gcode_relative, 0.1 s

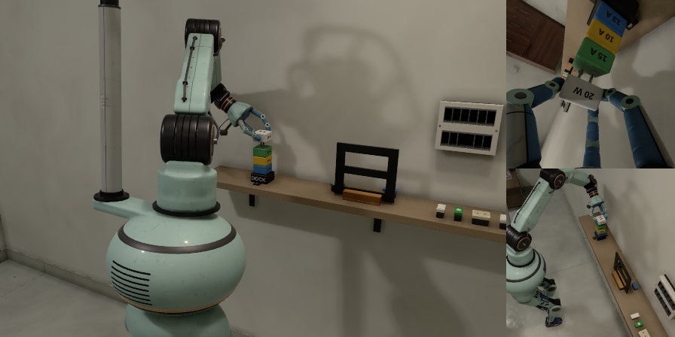R 516 97 174, 13 -81 -57, 99 10 8, 40, tips 0 -50 146, 12 11 147, -12 12 148. Base. Camera -827 -667 533, 82 49 -30, 51 -86 -1

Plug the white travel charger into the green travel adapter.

G91 G1 X-0.4 Y0.1 Z-1.1 A-0.1 B-0.3 C0.0 S25.2
